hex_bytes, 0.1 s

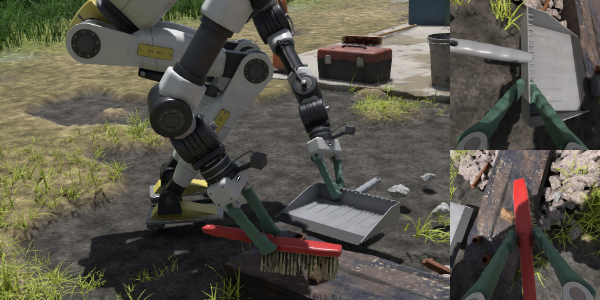R 57 527 1011, 53 85 -7, -29 11 -95, 35. L 278 632 1457, 18 77 -61, -73 -32 -61, 2. Camera 724, -2 32 95, 100 6 0

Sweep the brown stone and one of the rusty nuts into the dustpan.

7C6815860800800800CAC7F782581C7F07FD7FBFFF
